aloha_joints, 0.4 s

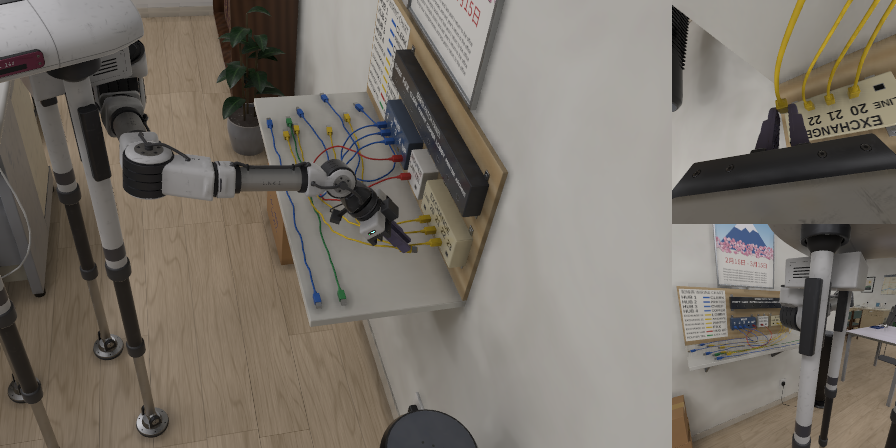R joints 110 100 -97 90 79 -41 30, 596 -609 936, 54 -45 -71, 65 76 1, 14. Torso joints 598. Base. Camera -211 -1331 1988, 47 55 -69, 81 -58 8
[1.913, 1.739, -1.700, 1.566, 1.386, -0.720, 0.522, 0.13, 0.598, 0.000, 0.000, 0.000]

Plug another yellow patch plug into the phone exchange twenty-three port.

[1.823, 1.608, -1.607, 1.295, 1.732, -0.764, -0.142, 0.00, 0.601, 0.000, 0.000, 0.000]
